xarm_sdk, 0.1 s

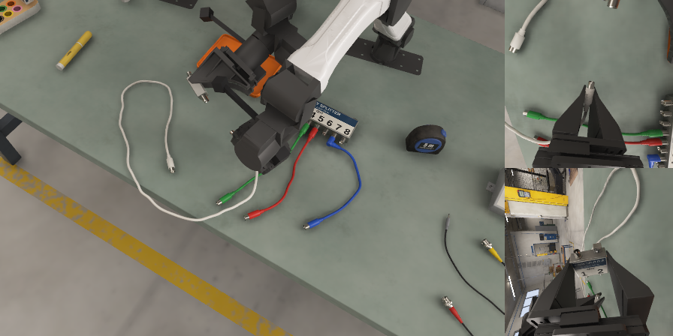R 377 -72 937, 79 -45 -42, -50 -9 -86, 54. L 451 45 883, -7 -30 -95, -87 49 -9, 11. Camera 907 174 1621, -48 -9 -87, -31 95 7
right.set_servo_cartesian([376.5, -72.0, 936.5, -115.9, -17.3, -111.8])
right.set_gripper_position(616)
left.set_servo_cartesian([450.9, 45.1, 883.5, -174.6, -17.5, -121.1])
left.set_gripper_position(124)

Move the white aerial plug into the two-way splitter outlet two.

right.set_servo_cartesian([376.9, -71.4, 936.4, -115.8, -16.9, -111.8])
right.set_gripper_position(503)
left.set_servo_cartesian([448.8, 47.1, 879.2, -175.1, -18.0, -120.9])
left.set_gripper_position(11)
